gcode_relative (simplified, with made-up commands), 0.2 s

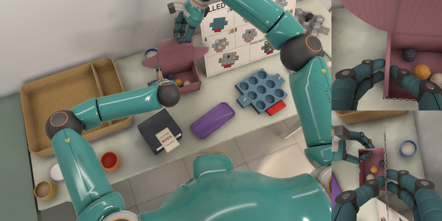R 596 -29 220, 0 34 -94, 100 1 1, 0, tips 0 -9 145, 12 6 147, -12 6 147. L 531 62 58, 62 2 -79, 2 -100 -1, 5, tips 0 12 146, 12 -10 147, -12 -10 147. Base. Camera 62 112 885, 40 -5 -92, -22 -97 -4

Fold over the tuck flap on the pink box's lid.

T1 G91 G1 X-4.4 Y1.0 Z-0.2
T1 M100 (thumb) 0.0 3.3 -1.7
T1 M100 (index) 0.0 -2.5 -1.2
T1 M100 (middle) 0.0 -2.6 -1.2
T2 G91 G1 X-3.4 Y0.7 Z0.1 A0.0 B0.0 C0.0 S0.0
T2 M100 (thumb) 0.0 -6.9 -3.0
T2 M100 (index) 0.0 4.1 -1.7
T2 M100 (middle) 0.0 4.1 -1.7
